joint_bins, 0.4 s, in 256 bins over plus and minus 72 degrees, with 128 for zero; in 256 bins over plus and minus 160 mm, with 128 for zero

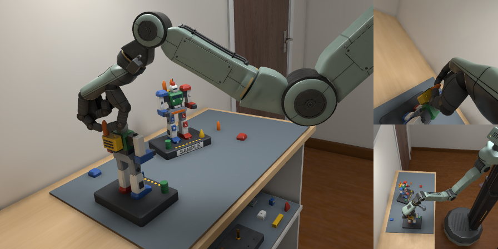R joints -26 37 86 2 -81 -3, 718 342 220, 7 4 -100, 87 48 8, 2, tips 22 39 128, 25 67 131, 8 54 76, -13 52 68. Torso joints 693. Base. Camera 137 724 476, 61 -71 -36, -78 -62 -8

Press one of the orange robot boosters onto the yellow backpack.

127 131 121 126 126 128 0 129 130 128 128 126 126 128 128 128 128 128 128 128 128 128 128
